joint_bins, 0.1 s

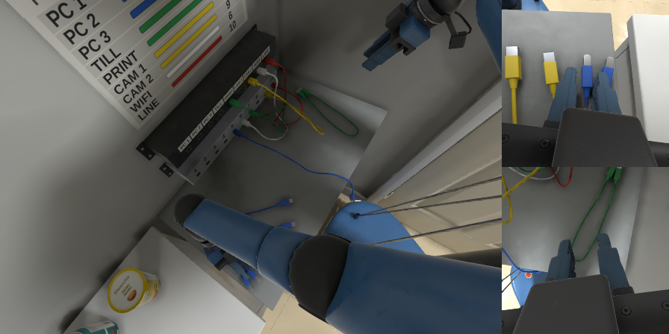R joints 20 -17 140 18 -99 -32, 383 -259 1041, 47 15 -87, 31 -95 0, 28. L joints 7 25 43 -14 -110 161, 389 307 826, -68 15 -72, 20 98 1, 21. Torso joints 789. Base. Camera 308 269 1464, 34 -29 -90, -81 -57 -13

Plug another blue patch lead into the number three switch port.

129 128 128 129 128 127 76 128 127 131 128 127 128 0 128 128 128 128
